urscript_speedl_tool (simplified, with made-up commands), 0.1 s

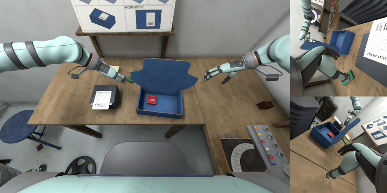R 326 377 303, -8 100 2, -98 -8 18, 70, tips 13 -2 105, 18 80 105, 3 81 105. L -140 391 323, 13 93 36, -93 -1 36, 62, tips 12 -2 104, 17 -77 105, 3 -77 106. Base. Head 0 52. Camera 515, 0 87 50, 100 0 0

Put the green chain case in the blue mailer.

right: speedl(in_tool([0.000, 0.000, 0.000, 0.00, 0.00, 0.00]), a=5)
right: rq_move(36)
right: set_thumb([0.000, 0.000, 0.000])
right: set_index([0.000, 0.000, 0.000])
right: set_middle([0.000, 0.000, 0.000])
left: speedl(in_tool([-0.184, -0.004, 0.182, 0.12, 0.10, 0.28]), a=5)
left: rq_move(59)
left: set_thumb([0.000, 0.000, 0.000])
left: set_index([0.000, 0.000, 0.000])
left: set_middle([0.000, 0.000, 0.000])
set_base([0.000, 0.000, 0.00])
set_head([0.00, 0.00])
